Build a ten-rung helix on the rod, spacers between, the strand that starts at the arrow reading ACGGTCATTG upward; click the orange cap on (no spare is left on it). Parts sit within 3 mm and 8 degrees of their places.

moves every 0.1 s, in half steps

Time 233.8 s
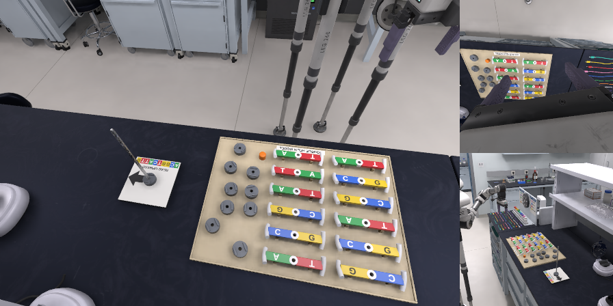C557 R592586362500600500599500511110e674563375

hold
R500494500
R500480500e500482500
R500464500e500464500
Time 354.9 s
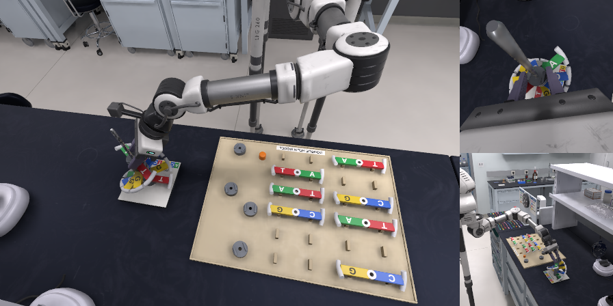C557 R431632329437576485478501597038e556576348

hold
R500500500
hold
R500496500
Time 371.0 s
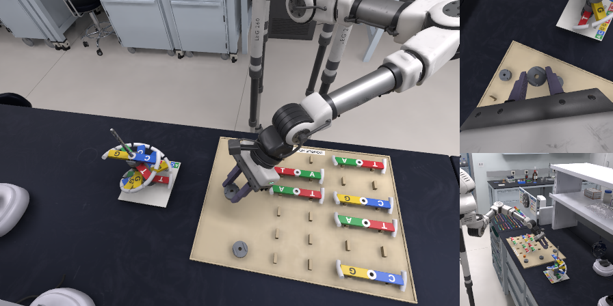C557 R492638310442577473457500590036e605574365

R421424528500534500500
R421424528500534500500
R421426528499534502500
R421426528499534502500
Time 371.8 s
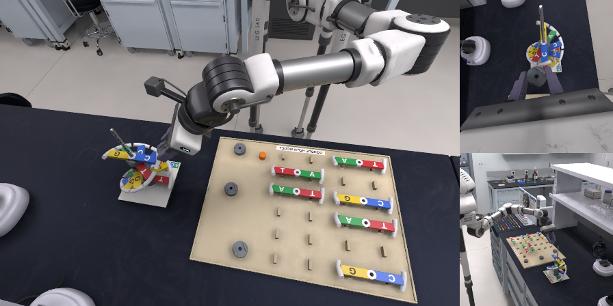C557 R460608321436577503504500600036e578572352

R426438528500532500500
R431450525500530500500
R444470520500522500500
R458488514499516502500
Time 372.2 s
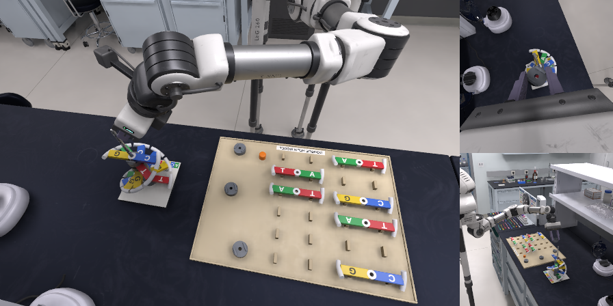C557 R443595326439577519529500596036e560571349

R473498509499510502500
R483502506
R490502503500502500500
R495502502
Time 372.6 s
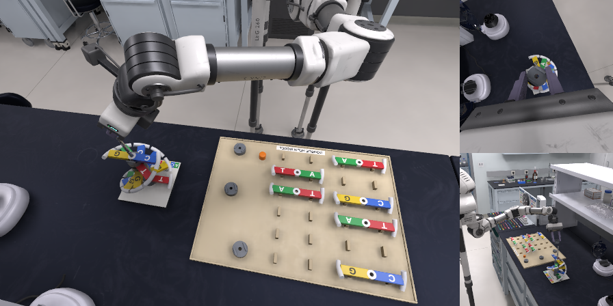C557 R439595328440577522534500594036e555571349

hold
hold
hold
R493500502
R481500506500502500500
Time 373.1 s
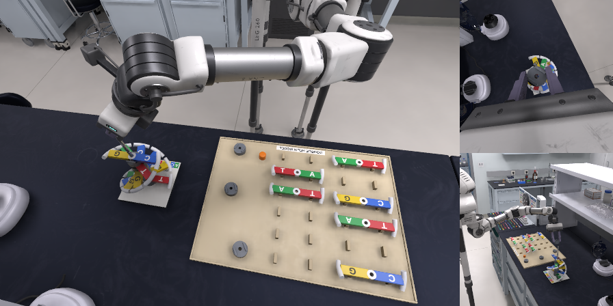C557 R438595328439577522534500594036e554571349

R471502508
R469504510
R474506507
R481506506
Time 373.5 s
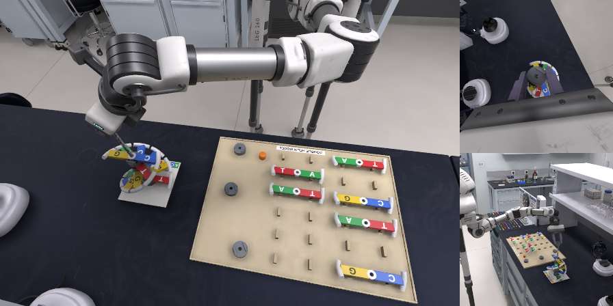C557 R432596330440577522535500594036e549571349

R490510503
R497512501
R500514500
R501518498
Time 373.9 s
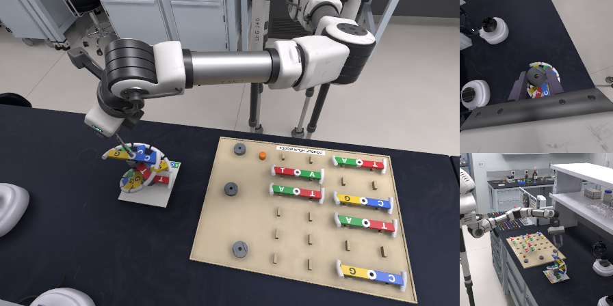C557 R431598330440577522535500594036e548572348

R501528498
R500538500
R500554500
R500568500
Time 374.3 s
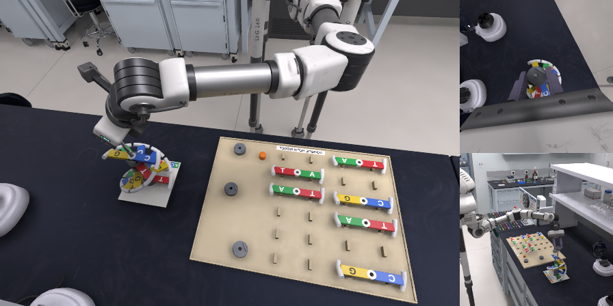C557 R431607330440577522535500594036e549577348

R500576500
R500572500
R500562500e503522497
R500546500
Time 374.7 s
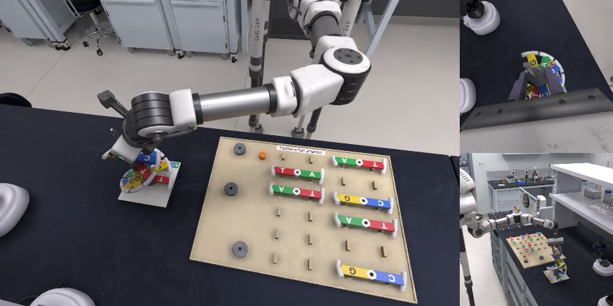C557 R431621330440577522535500594036e550584347

R500532500
R502520501
R500508500
hold
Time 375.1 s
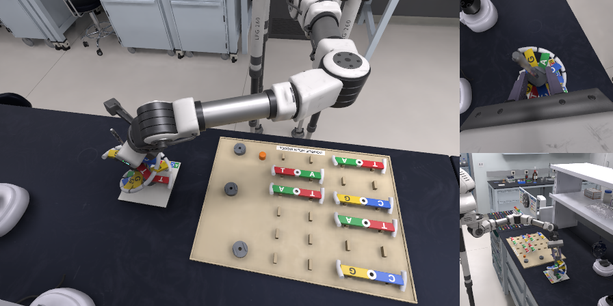C557 R431626330439576522535500594036e551586347

hold
R500504500
R500502500500500500513
R500500500
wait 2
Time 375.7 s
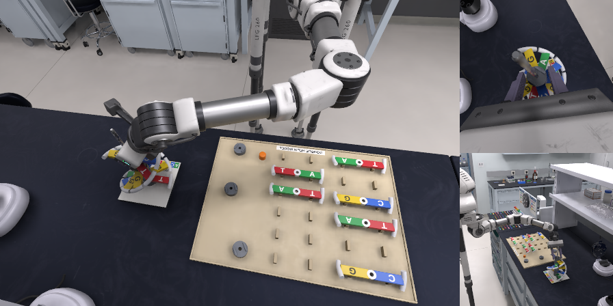C557 R431626330439576522535500594049e551586347

hold
hold
R501498498
R508488496
R517476494
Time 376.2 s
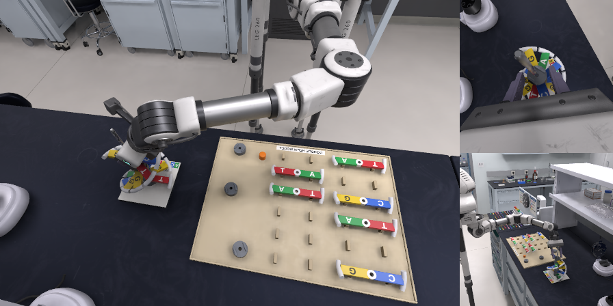C557 R432624330439576522535500594049e551585347

R538458491501500498500
R560450488499500497500
R586462492498498495500
R605486499497496490485
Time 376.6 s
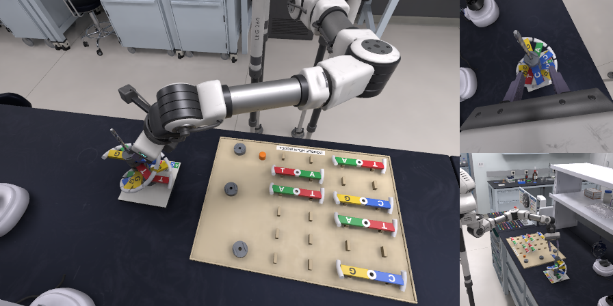C557 R447616328441578521534501594049e562580348

R611504501497496490500
R612518503498496489500
R612528503498496489500
R610536503496494488500
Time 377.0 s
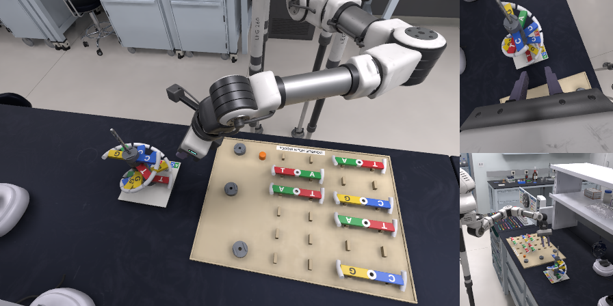C557 R468619329446583517531500595034e582578352

R608540502496494488500
R608542502498496489500
R608544502498496489500
R606542501498496489500
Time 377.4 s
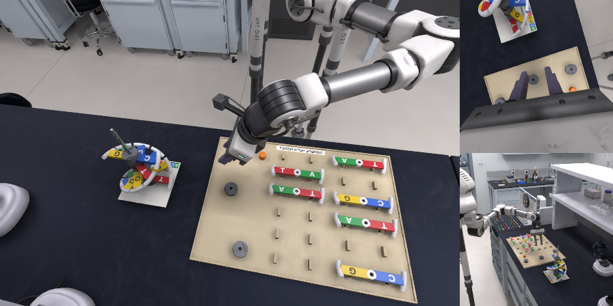C557 R494629330453588512526501596034e600579361

R606542501498496489500
R606542501498494489500e568498553
R607542499498494489500e564494556
R606542501498496489500e560502557
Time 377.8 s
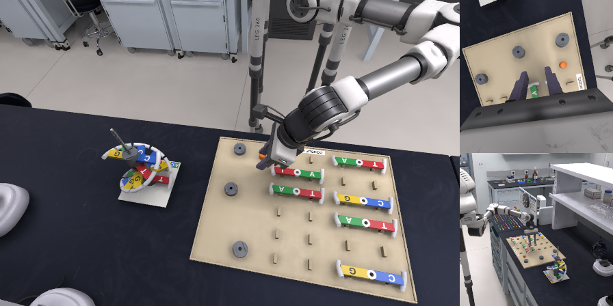C557 R515637330459591509523500597034e615580372

R606542501498496489500e554502556
R606540501498494489500e547500556
R597536502498494489500e541504551
R583532501499496491500e533502544
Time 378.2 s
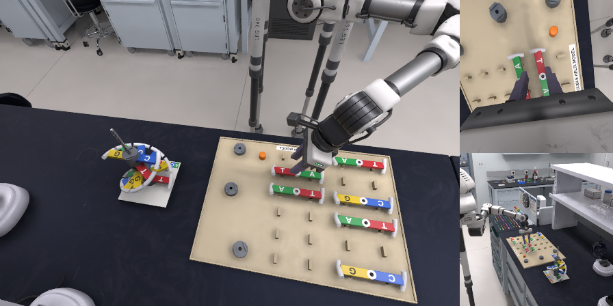C557 R537646331466594506519500598034e626581385

R562524500498498493500e522504532
R540516500e512500519
R523510500e507500511
R513506500501498498500e502498505
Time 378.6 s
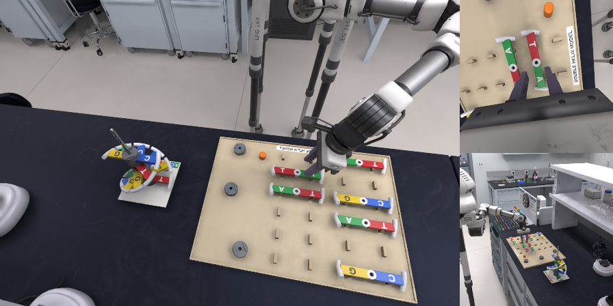C557 R547650332469595505518500598034e629581390

R506502500e501498503
hold
hold
hold
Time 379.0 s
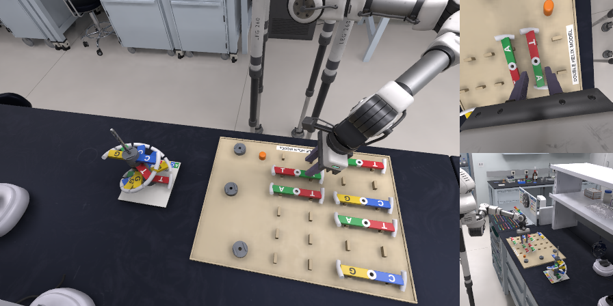C557 R548650332469595505517500598034e629581390

R500516500
R500532500500502500500
R498542499
R498546499
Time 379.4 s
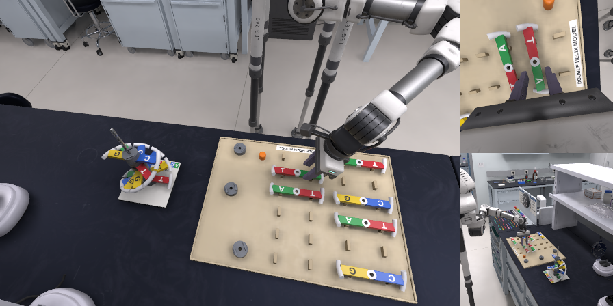C557 R548657332469595506518500598034e629584390

R499536502
R500522500
hold
R500502500
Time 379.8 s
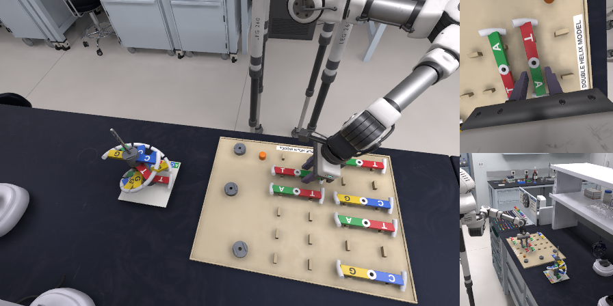C557 R548661332469595506518500598034e629586389

R500500500500500500478
hold
hold
hold
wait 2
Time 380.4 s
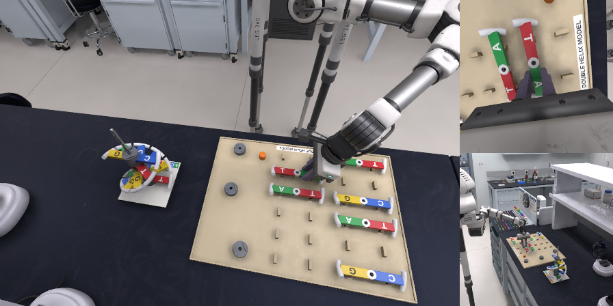C557 R548661332469595506518500598019e629586389

hold
hold
R500488500500500500491
R500472500
R493446502
